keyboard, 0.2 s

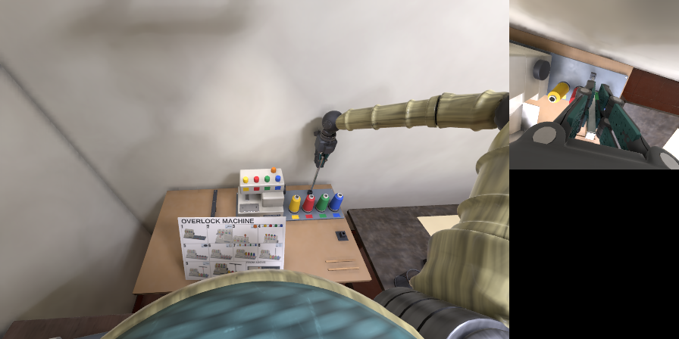R 323 654 687, 0 100 0, 100 0 5, 9. Base. Head -13 46. Camera 921, 0 72 70, 100 0 0

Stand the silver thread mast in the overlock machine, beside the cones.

> f10 w1 x9
